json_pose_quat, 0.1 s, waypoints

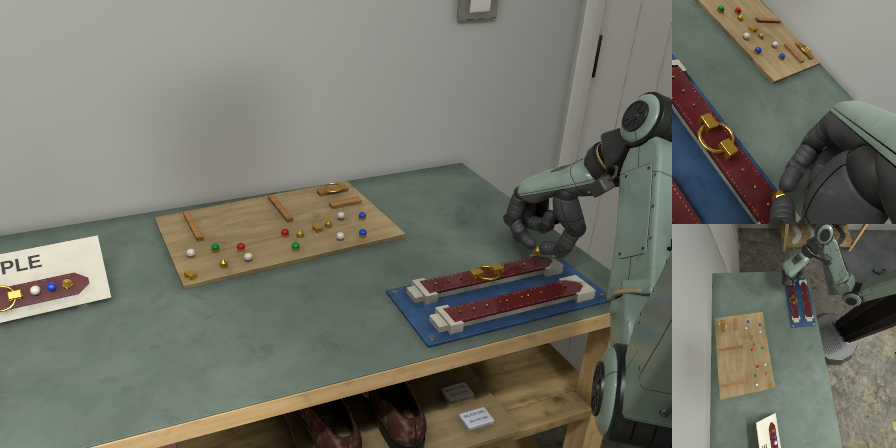R 444 -344 888, 0 0 -100, 100 2 0, 0, tips 22 42 129, 25 68 131, 9 53 84, -13 49 74. Base. Camera -10 431 1393, 68 -56 -48, -64 -77 -1
{"arm": {"position": [0.444, -0.344, 0.888], "rotation": [0.002, 0.700, 0.715, 0.001], "gripper": 0.000, "thumb": [0.022, 0.042, 0.129], "index": [0.025, 0.068, 0.131], "middle": [0.009, 0.053, 0.084], "ring": [-0.013, 0.049, 0.074]}, "base": [0.000, 0.000, 0.000]}

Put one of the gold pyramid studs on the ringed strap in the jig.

{"arm": {"position": [0.444, -0.344, 0.887], "rotation": [0.000, 0.700, 0.714, 0.000], "thumb": [0.023, 0.044, 0.128], "index": [0.025, 0.065, 0.130], "middle": [0.008, 0.052, 0.084]}, "base": [0.000, 0.000, 0.001]}
